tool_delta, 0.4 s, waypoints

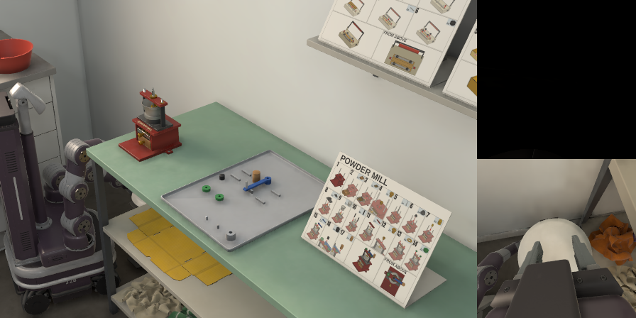R -346 1800 2795, 52 74 43, 64 0 -77, 60. L -296 2256 2987, 78 37 -50, 54 2 84, 50. Base. Camera 2276, 0 52 85, 100 0 0

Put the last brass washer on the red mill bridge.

R500500500 L507498488500501499500 B500500500
